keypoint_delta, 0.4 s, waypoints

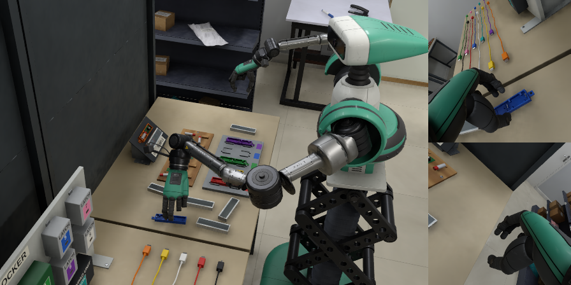R 173 993 1824, 0 100 -1, -99 0 15, 40, tips 15 20 125, 24 75 126, 7 75 125, -10 41 66, -21 39 60. L -80 1066 1129, -1 100 -4, 9 4 100, 39, tips 15 -20 124, 24 -74 126, 6 -74 125, -10 -40 66, -22 -39 60. Base. Camera 1946, 3 57 82, 100 -6 0

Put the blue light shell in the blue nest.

R503497525499500495501500505t500500500i500500500m500499501r500500500l500500500 L500504500500500504500499495t500500500i500500500m500501500r500500500l500500500 B500500500
